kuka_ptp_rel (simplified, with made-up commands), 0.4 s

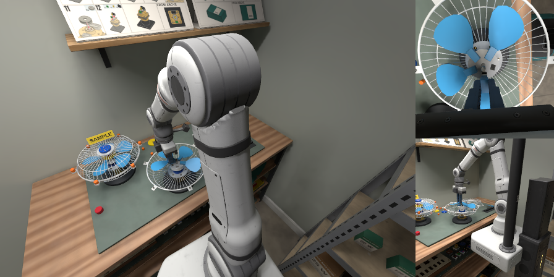R joints -6 11 121 0 48 -86, 470 45 182, 0 0 -100, -100 -4 0, 13. Torso joints 519. Base. Camera -3 111 707, 66 -35 -67, -47 -88 0

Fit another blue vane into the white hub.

PTP_REL {A1 0.00, A2 2.18, A3 1.36, A4 0.03, A5 -3.54, A6 0.50}
GRIP(0.0)
